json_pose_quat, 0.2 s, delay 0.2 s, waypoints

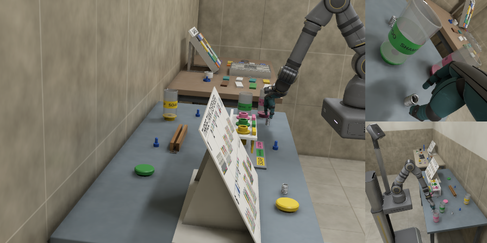R 379 -128 47, 0 0 -100, 26 -97 0, 22, tips 12 15 104, 12 63 106, 6 36 62. Base. Camera 683 1686 539, 3 -96 -29, -100 -5 6
{"arm": {"position": [0.379, -0.128, 0.047], "rotation": [0.000, 0.992, 0.129, -0.001], "gripper": 0.022, "thumb": [0.012, 0.015, 0.104], "index": [0.012, 0.063, 0.106], "middle": [0.006, 0.036, 0.062]}, "base": [0.000, 0.000, 0.000]}

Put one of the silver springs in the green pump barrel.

{"arm": {"position": [0.380, -0.128, 0.033], "rotation": [0.001, 0.992, 0.130, 0.000], "gripper": 0.014, "thumb": [0.012, 0.020, 0.104], "index": [0.012, 0.057, 0.106]}, "base": [-0.001, -0.001, 0.000]}
